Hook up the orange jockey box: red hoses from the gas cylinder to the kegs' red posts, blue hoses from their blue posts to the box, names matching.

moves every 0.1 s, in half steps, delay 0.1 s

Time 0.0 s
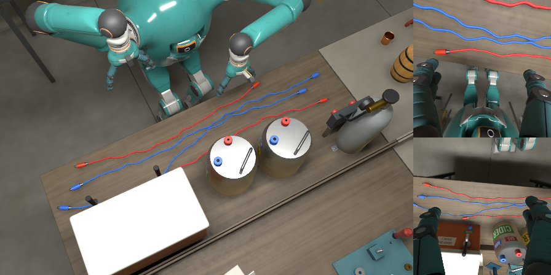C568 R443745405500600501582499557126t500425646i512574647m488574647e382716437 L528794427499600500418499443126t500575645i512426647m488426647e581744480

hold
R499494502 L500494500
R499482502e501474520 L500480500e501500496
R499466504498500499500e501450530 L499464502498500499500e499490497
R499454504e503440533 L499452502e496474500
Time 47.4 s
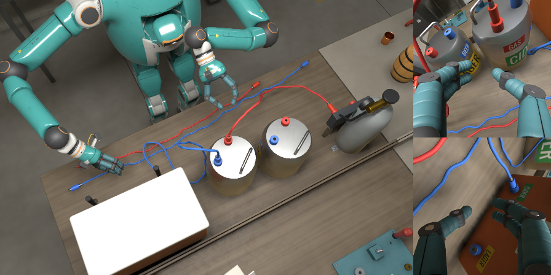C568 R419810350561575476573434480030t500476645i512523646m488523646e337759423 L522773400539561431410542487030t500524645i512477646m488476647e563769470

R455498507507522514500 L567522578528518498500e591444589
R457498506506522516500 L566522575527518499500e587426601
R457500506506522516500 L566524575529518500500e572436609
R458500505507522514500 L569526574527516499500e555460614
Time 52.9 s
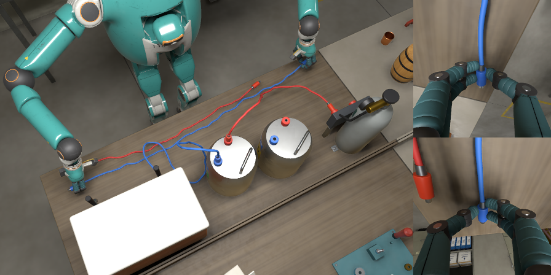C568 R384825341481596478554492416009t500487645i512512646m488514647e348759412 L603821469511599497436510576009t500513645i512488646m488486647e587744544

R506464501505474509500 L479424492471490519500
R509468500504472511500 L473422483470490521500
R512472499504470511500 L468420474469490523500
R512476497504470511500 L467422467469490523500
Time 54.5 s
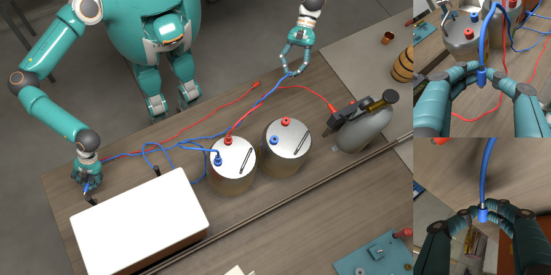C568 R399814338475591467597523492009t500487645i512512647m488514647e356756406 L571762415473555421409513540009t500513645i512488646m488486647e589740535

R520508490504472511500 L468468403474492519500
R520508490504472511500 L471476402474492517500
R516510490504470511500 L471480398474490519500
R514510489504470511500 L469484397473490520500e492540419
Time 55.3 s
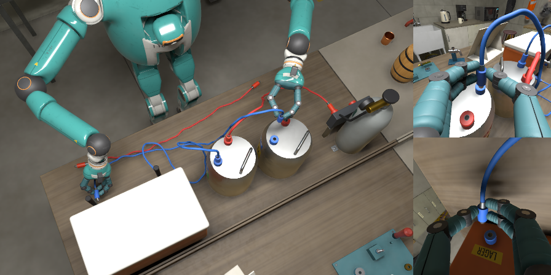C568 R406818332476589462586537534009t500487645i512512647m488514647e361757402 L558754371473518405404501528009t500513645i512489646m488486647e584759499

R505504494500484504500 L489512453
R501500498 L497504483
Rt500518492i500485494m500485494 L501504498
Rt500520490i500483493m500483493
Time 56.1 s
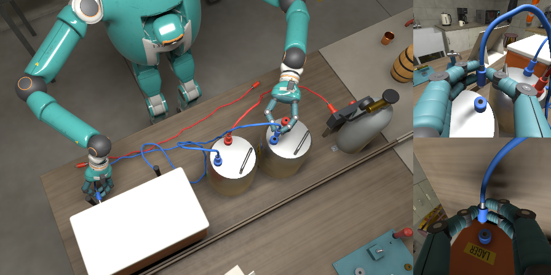C568 R406819331477589460583539540008t500487645i512512647m488513647e362757402 L557756365474517405404501527009t500513645i512489646m488486647e582761493

hold
hold
R501500498 L500502500
R505500489502498501500 L499512502501500498500
R512500479502496501500 L500524504
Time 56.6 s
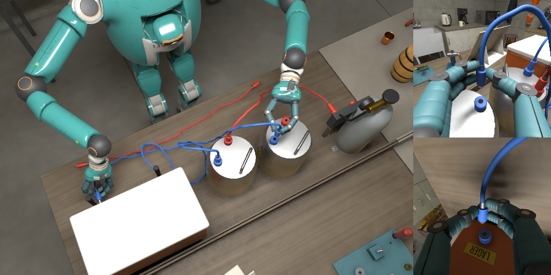C568 R407819331477589460583539540008t500487645i512512647m488513647e363757402 L557757365474517405404501527009t500513645i512489646m488486647e582761493

R516500475502492501500 L500530504501500498500
R515498474504492502500 L498530504502500496500
R511498476t500518491i500485493m500484493 L498524504
R509498482500498500500t500516492i500486494m500486494 L499520502
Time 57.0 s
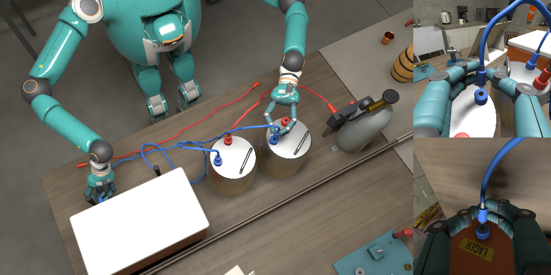C568 R410818326478590461581539545008t500487645i512512647m488513647e368758399 L557763366474519405404503527009t500513645i512488646m488486647e581764495

R506502487t500518492i500485494m500485494 L500516500
R505500489t500520490i500483493m500483493 L500514500
R505498489t500522488i500481491m500481491 L500512500
R505500489t500523488i500480491m500480491 L500510500
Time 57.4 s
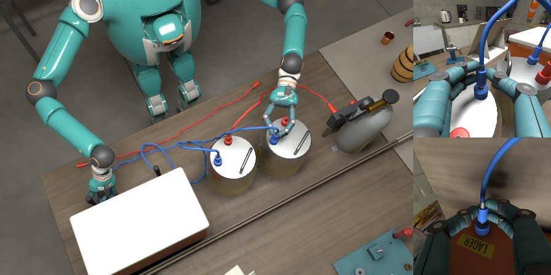C568 R411818323478590461580539545008t500487645i512512647m488513647e371758398 L557766366474519405404503527009t500513645i512488646m488486647e581766495

R503500493t500521489i500482492m500482492 L500510500
Rt500522488i500481491m500481491
Rt500523488i500480491m500480491
hold
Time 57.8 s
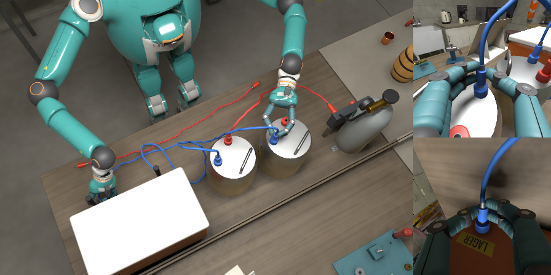C568 R412818322478590461580539545008t500487645i512512647m488513646e371758398 L557767366474518405404503527009t500513645i512489646m488486647e581766495

R503500495
R503500493 L499512497
R504500491498498499500 L499518497504500500500
R507500490 L499520497
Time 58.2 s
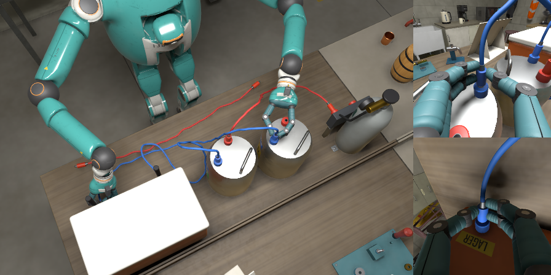C568 R412818321478590461580539545008t500487645i512512647m488513646e372758398 L557767366474519405404503527009t500513645i512489646m488486647e581766495

R508500488497498496500 L502522496506500501500e501496498
R510500487 L502528496506500501500
R511500485 L500532496507500499500
R512500484 L501536494509500500500
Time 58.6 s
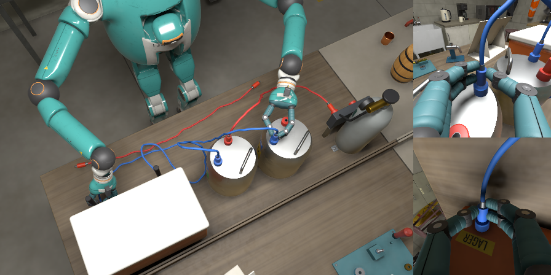C568 R412818321480589460580538545008t500487645i512512647m488513646e373759397 L557769366475520405404503527009t500513645i512488646m488486647e581766495

R512500484496498498500 L501534494
R513500486 L501540494509500500500
R515500483 L501544494
hold
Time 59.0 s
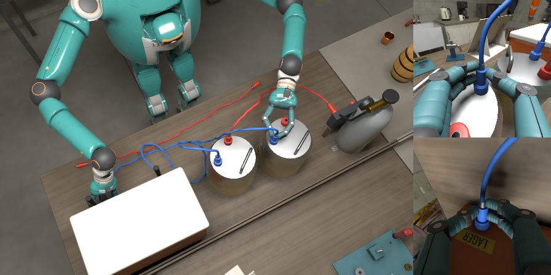C568 R413818320479589460580539545008t500487645i512512647m488513646e374759397 L557769366475520405404503526009t500513645i512488646m488486647e581766494

L501544494
hold
hold
R505500494 L502520496
R499502502 L501500498
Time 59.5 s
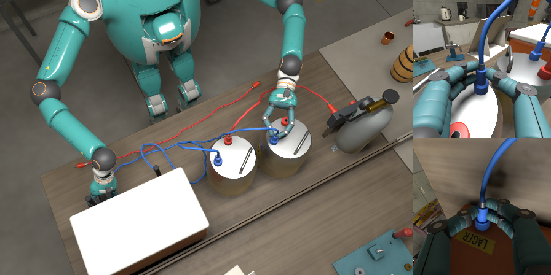C568 R413818320480589459580539545008t500487645i512512647m488513646e373759397 L557769366475521406404502526009t500513645i512488646m488486647e581765494

R499502502499498497500 L500496500
R499500502 L500496500
L500496500503500499500
hold
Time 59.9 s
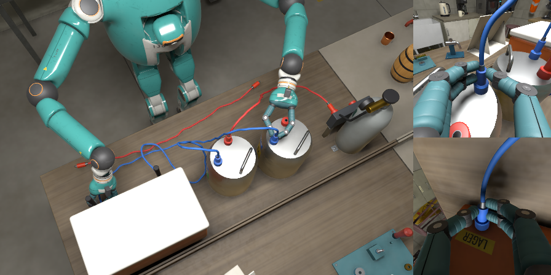C568 R412819320481589459580538546008t500487645i512512647m488513646e370759398 L557769366474525406404502527009t500513645i512488646m488486647e582764494

hold
L500498500
hold
R499504502
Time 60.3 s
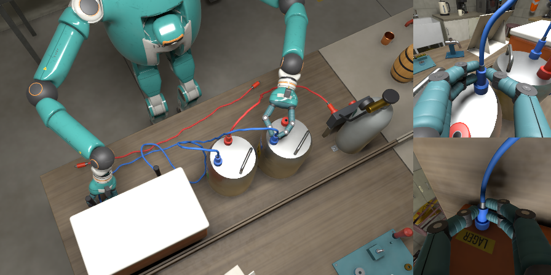C568 R412818320481589459580538546008t500487645i512512647m488513646e370759398 L557769366474525407404502527009t500513645i512489646m488486647e581764494

hold
hold
R500504500t500520489i500483492m500483492 L500502500t500478489i500517493m500519492
R501504498t500508495i500494496m500494496 L501504503t500491495i500506497m500508496
Rt500494500i500506499m500506499 Lt500506500i500493500m500496499
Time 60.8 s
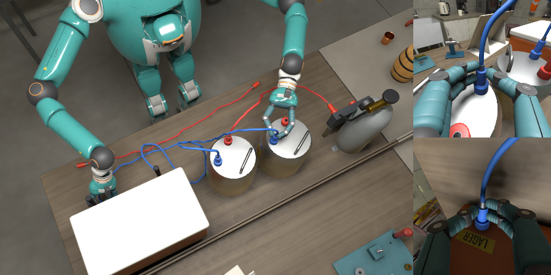C568 R412818320481589459580538546009t500487644i512512647m488513646e371759398 L557768366474524406404502527009t500513645i512488646m488486647e581764494

R502498501t500489501i500511500m500510500 L503502508t500511500i500489500m500491499
R506480511t500488502i500511501m500510501 L506498525t500511501i500488500m500491500
R506464520500502500500m500507501 L511498543503500499500i500492501
R505462522499510497500t500497500i500503500m500503500 L515494549507502494500t500503500i500497500m500497500
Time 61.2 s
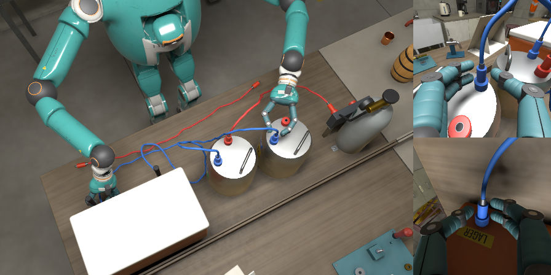C568 R413814322481589458581538545030t500476646i512523647m488523646e370757398 L558767371475525406404502527030t500524646i512477646m488477646e583763499

R502470523500518496500 L515490547513506491500
R500474529502526492500t500501500 L518488555519508489500t500499500
R497472534501532489500m500499500 L524486567522508486500
R491472538498536490500 L525488578525508485500
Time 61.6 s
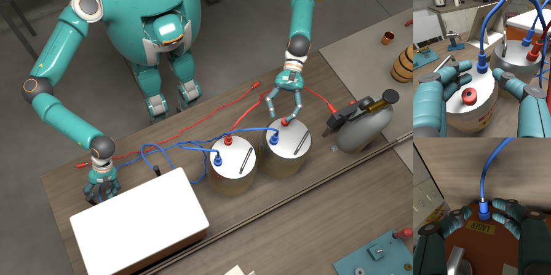C568 R414807328479590462590533529030t500476645i512523646m488524646e367754399 L563765383473538412405507532030t500524645i512477646m488477646e587755509

R486476540498536490500 L523490584526510483500e512444554
R483484541501536489500 L517498585526510483500
R481488540501536489500 L513504586525508485500
R479494539500536491500 L507512585525508485500
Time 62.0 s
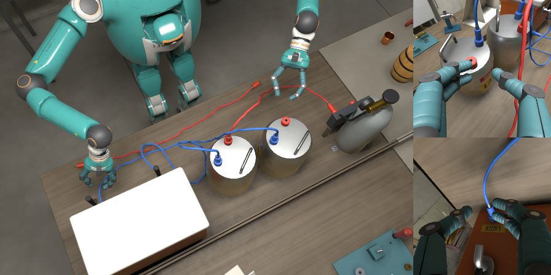C568 R410803338476592467597526502030t500476646i512523646m488523646e363753401 L567764403474557422409512540030t500524646i512477646m488476646e589743522

R478496538500536491500 L500514584525510485500
R475500539499534488500 L492520583525510485500
R472504540499536488500 L486526582523508484500
R473506538500536491500e472490518 L479532578523508484500
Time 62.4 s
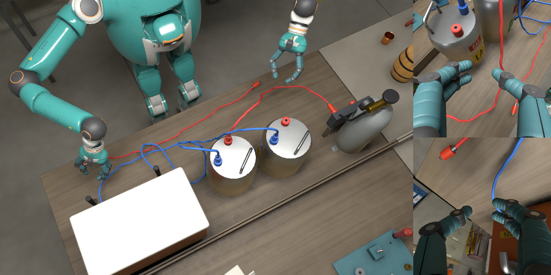C568 R404803346476593473595518475030t500476646i512523646m488523646e356752405 L565769422477573436414515548030t500524646i512477646m488476646e588735533

R474508536500534491500 L476538575525508485500
R475510535499534488500 L472544569525508485500
R473512534499536488500 L467550562526510483500
R471514533500536491500 L464554554526510483500
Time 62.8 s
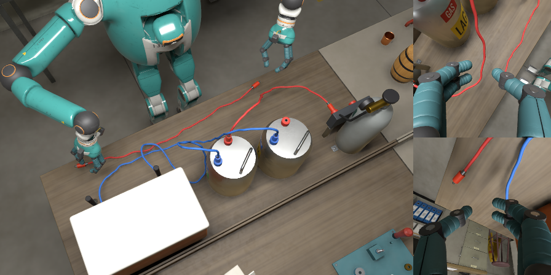C568 R398805355477595479586510450030t500476646i512523646m488523646e350750409 L559779438483586452419516557030t500524646i512477646m488476646e587731539

R475516530500534491500 L464556545525508485500
R476518527499534488500 L465562537526510483500
R478518523499536488500 L467562529526510483500
R479520521501536489500 L469562519526508483500e509540438
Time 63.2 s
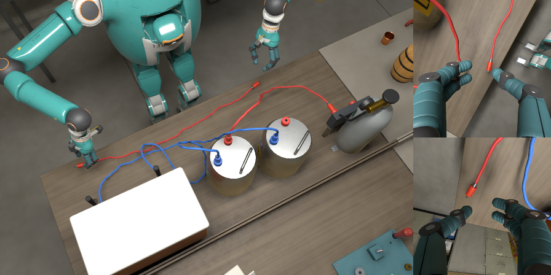C568 R393808361479597484570503429030t500476646i512523646m488523646e344749414 L551793447492595470425515565030t500524646i512477646m488476646e589737532

R482520516500536491500 L476564509526508483500e505544427
R485522513498536490500 L481564498526510483500
R488522507499534488500 L486562491526510483500
R493522501499534488500 L493554486524510482500
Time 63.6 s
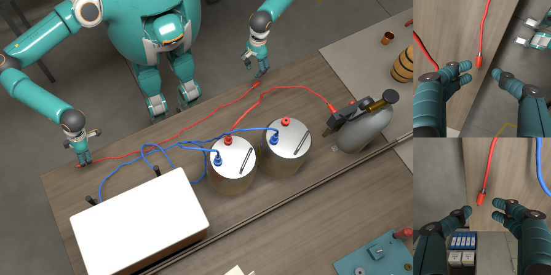C568 R389813364483598489548498412030t500476646i512523646m488523646e341749418 L547807447503599489432510572030t500524646i512477646m488476646e589747515

R497524496498534490500 L497548483523508484500
R501522494500528491500 L500538482519506487500
R502516492499522493500 L503528484514506489500
R503508495499512497500 L504512491508504493500
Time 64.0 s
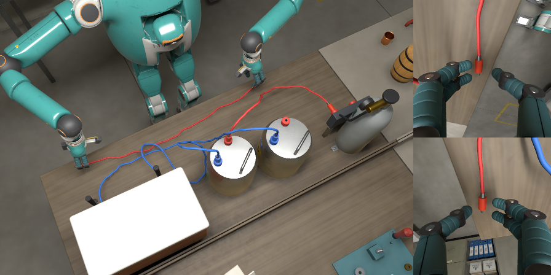C568 R389818363488599491527495404030t500476646i512523646m488523646e341751418 L547815444514599503437506577030t500524646i512477646m488476646e586754502

L501504498
R499500502500500500500
hold
R500502500t500503500i500497500m500497500 L502502501t500497500i500503500m500503500
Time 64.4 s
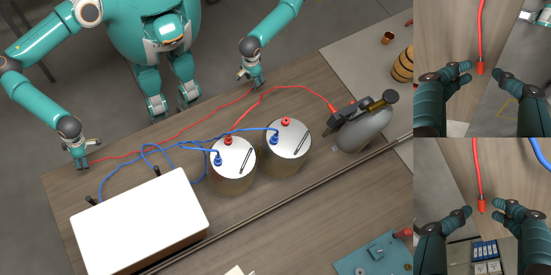C568 R389818363488599491525495403030t500476646i512523646m488523646e341752418 L548816444515599505437506578030t500524646i512477646m488476646e585754500

R496516498498502499500t500505499m500498500 L506516501499498502500t500497499i500502500m500501500
R492530498t500502500 L511530501499496502500t500491497i500506498m500506499
R490540498t500505498i500497499m500497499 L510540502t500498500i500501500m500500501
R494540495t500509497i500493498m500493498 L508544502t500494499i500504499m500504499
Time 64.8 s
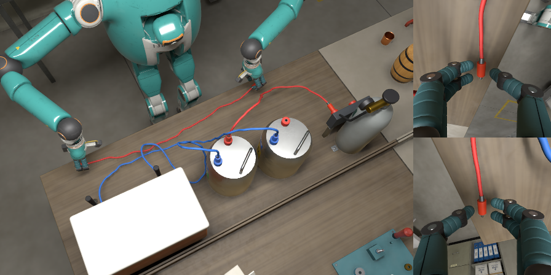C568 R388824362488599491524494403024t500480645i512520646m488520646e341754418 L549822444514599504436506576020t500518644i512481645m488480646e585757502

R495532496t500499500i500499500m500500501 L504536502t500504502i500499501m500500501
R498520499i500501501 L504520500t500503501
R500510500 L502508501
hold
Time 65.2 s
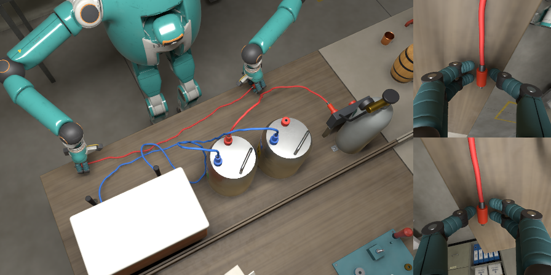C568 R387829362488599491524494403022t500480645i512519646m488520647e341757418 L550827444514599504436506577022t500520645i512480646m488480647e585760503

L500502500
Rt500498501 Lt500502501
Rt500502501i500496500m500495500 Lt500497501i500504501m500505500
R498500499t500503501i500495500m500494500 Lt500496501
Rt500503501 Lt500496500i500505500m500506500
Rt500505500i500495500m500494500 L503502499t500494500i500506500m500506500
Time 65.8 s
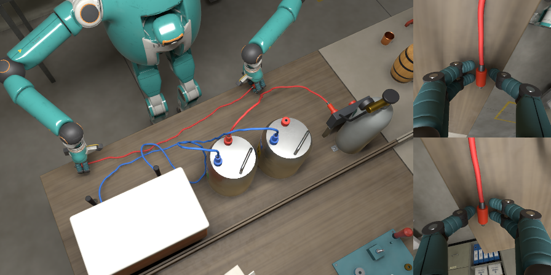C568 R387829362488599491525494403017t500482645i512516647m488516647e341756418 L550827444514599505436505577017t500518646i512483647m488483647e585760503

Rt500505500i500495500m500494500 Lt500494500i500506500m500506500
R499502497t500501500i500495500m500499500 Lt500499500i500506500m500500499
Ri500495500 Lt500500499i500506499m500500499
Rt500506498i500497499m500494498 Lt500492497i500505498m500507498
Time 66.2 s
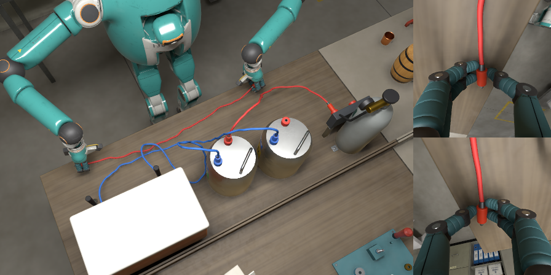C568 R387828362488599491525494403013t500483646i512512647m488514648e341756418 L550827444514599504436506577013t500516646i512488648m488485647e585759503

Rt500516494i500491496m500486495 Lt500482493i500511495m500515495
Rt500525488i500485492m500479491 Lt500474487i500518491m500521491
Rt500526487i500482491m500478490 Lt500473486i500520490m500522490
hold
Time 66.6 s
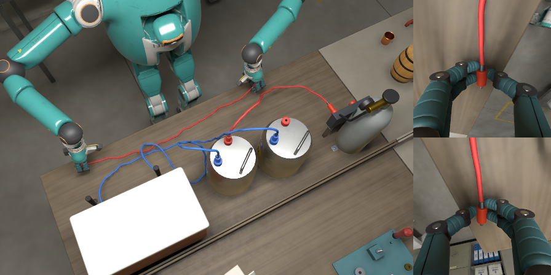C568 R387829362488599491525494403009t500485645i512511646m488513647e341756418 L550827444514599504436506577009t500514645i512489647m488486647e585760503

Rt500525487i500482491
L501502498500498500500
hold
R499498502499500497500 L502500501500502500500
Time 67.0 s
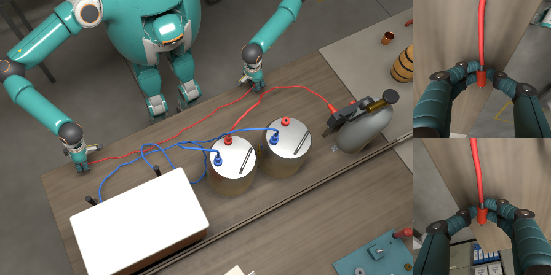C568 R387829362488599491525494403009t500485645i512511646m488513647e341756418 L550827444514599504435506576009t500514645i512489647m488486647e585760503

R500482513497504492500 L501488507503510499500
R505460527494510484500 L502474514503518499500
R527442537493512477500 L509462519503524499500
R551432542492514474500 L516460523504528500500
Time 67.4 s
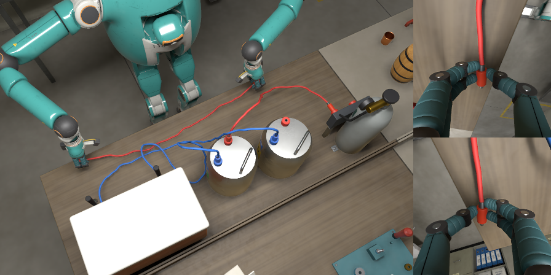C568 R390821367498599487517488402009t500485645i512511646m488513647e336748423 L551822447515599504445505584009t500514645i512489647m488486647e586756505

R569434541491514476500 L526460521507532499500
R578442537492512479500 L533462520507532499500
R583446530494512480500 L540464519506530501500
R586448529496510480500 L547466518504530500500
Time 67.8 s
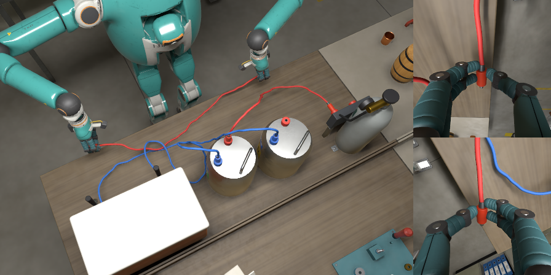C568 R407807375513597480504479402009t500485645i512511646m488513647e335742425 L558813451517598504467501594009t500514645i512489647m488486647e588748512

R588452530495510482500 L553470514504530500500
R589454526494510484500 L557474511507530499500e504464535
R592456526495508482500 L560476508505530498500
R592458526495508482500 L560478504504530500500
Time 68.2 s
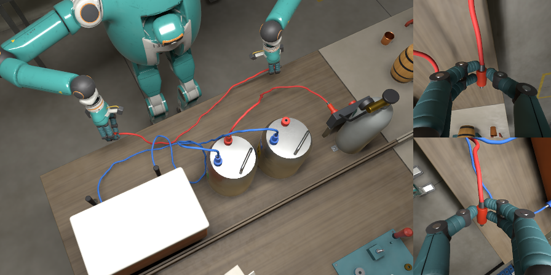C568 R427796381524594475494476403009t500485645i512511646m488513647e341749417 L571807454519598504490498599009t500514645i512489647m488486647e589740520

R592460526494508484500 L561480502504530500500
R594460526494508484500 L563482498505528498500
R595460525494510484500 L563484497505528498500
R597462524495510482500 L562486494504528500500
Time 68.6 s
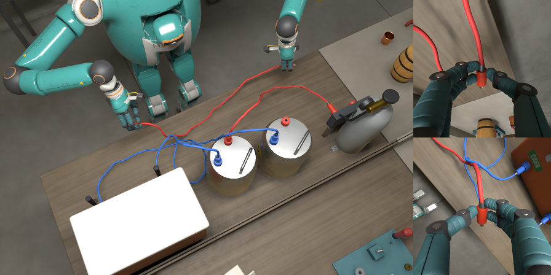C568 R448786386533589469485473405009t500485645i512511646m488513647e357756405 L584803454520598503512494599009t500514645i512489647m488486647e589737525

R597462524495508482500 L560488490504528500500
R595464525494508484500 L558490485505526498500
R595464523494508484500 L555490482504526497500
R597464524494510484500 L553494481503526499500
